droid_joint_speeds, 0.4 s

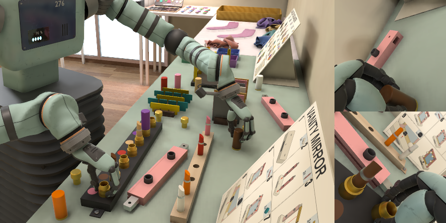R joints 33 53 -43 121 50 -85 78, 458 -188 36, 0 0 -100, 98 18 0, 19, tips 12 21 104, 21 53 105, 5 52 105. L joints 51 42 -43 83 58 -70 52, 617 194 40, 0 0 -100, -98 20 0, 19, tips 13 -22 104, 20 -55 105, 5 -53 105. Torso joints 222. Base. Camera 889 -613 513, -48 76 -43, 84 54 1

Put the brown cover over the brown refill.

[0.00, 0.00, 0.00, 0.00, 0.00, 0.00, 0.00, 0.95, 0.003, -0.013, 0.005, 0.000, 0.006, 0.000, 0.000, 0.006, 0.002, 0.00, 0.02, 0.01, 0.05, 0.02, -0.04, 0.03, 0.95, 0.000, 0.000, 0.000, 0.000, 0.000, 0.000, 0.000, 0.000, 0.000, 0.000, 0.000, 0.000, 0.000]
